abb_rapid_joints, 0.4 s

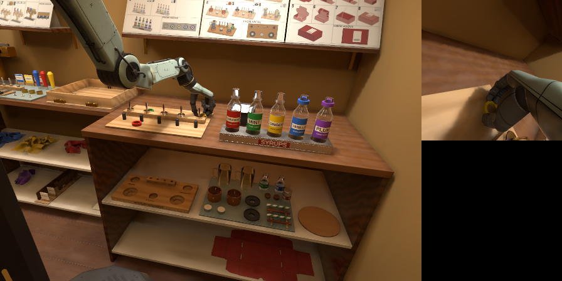R joints -21 24 66 -26 -60 45, 714 171 30, 3 -1 -100, 96 -29 3, 32, tips 20 30 149, 30 78 150, 8 84 150, -13 49 74. Torso joints 787. Base. Camera -76 -617 439, 66 60 -45, 69 -72 4
MoveAbsJ [-20.6,23.8,66.0,-25.9,-60.2,44.8], vmax, fine, tool0;
g_MoveTo 32.1;
Set_thumb [19.7,29.6,148.8];
Set_index [30.5,77.9,149.8];
Set_middle [8.0,83.6,150.1];
Set_ring [-13.4,48.8,74.3];
Set_torso [787.2];
Set_base [0.0,0.0,0.0];

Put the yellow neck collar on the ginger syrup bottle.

MoveAbsJ [-20.4,23.5,67.4,-25.6,-61.1,44.1], vmax, fine, tool0;
g_MoveTo 16.7;
Set_thumb [20.7,42.5,145.7];
Set_index [29.8,73.7,149.0];
Set_middle [8.0,75.6,148.1];
Set_ring [-13.4,49.8,70.4];
Set_base [0.2,0.0,0.0];
